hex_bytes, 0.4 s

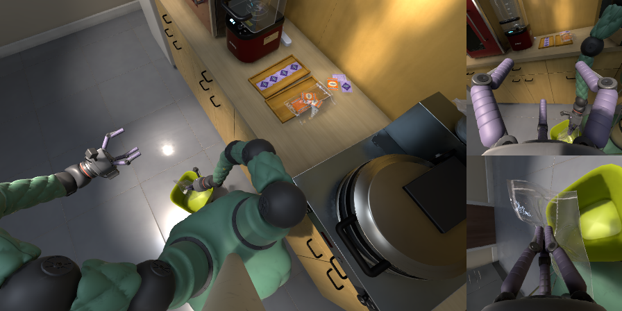R -272 1263 302, -76 66 0, 32 38 87, 4. L -350 672 320, 78 7 62, 62 -28 -74, 102. Camera 1707, 0 93 38, 100 0 0

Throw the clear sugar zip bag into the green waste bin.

69D8C796F800800800FFF5E9764821800800800000
